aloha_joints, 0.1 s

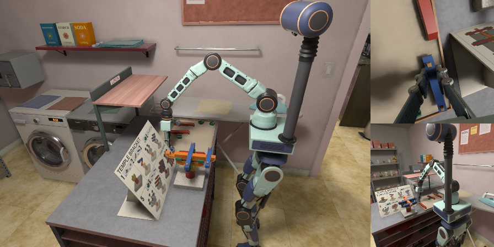R joints 5 52 16 88 1 41 -1, 581 116 36, -1 22 -98, -8 97 22, 19. Torso joints 431. Base. Camera 182 1160 844, 22 -84 -50, -97 -24 -3
[0.088, 0.900, 0.271, 1.533, 0.018, 0.722, -0.012, 0.14, 0.431, 0.000, 0.000, 0.000]

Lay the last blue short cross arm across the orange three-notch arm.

[0.092, 0.859, 0.276, 1.544, 0.023, 0.750, -0.008, 0.07, 0.431, 0.000, 0.000, 0.000]
